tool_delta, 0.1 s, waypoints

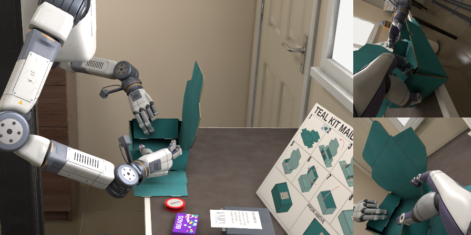R -35 639 1453, -8 8 99, 99 -11 9, 82, tips 20 2 126, 24 97 126, 8 99 126, -10 41 60, -21 41 54. L -69 672 1672, 48 87 -11, -8 17 98, 39, tips 16 -18 124, 23 -74 125, 6 -70 124, -10 -40 64, -22 -39 58. Base. Camera 720, 1 35 94, 100 -3 0

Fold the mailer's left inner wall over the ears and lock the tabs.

R497501499500500500502t495498499i500501500m498500500r500499501l500500500 L502503503499498501480t502470492i499513497m500511497r500500498l501499498 B500500500
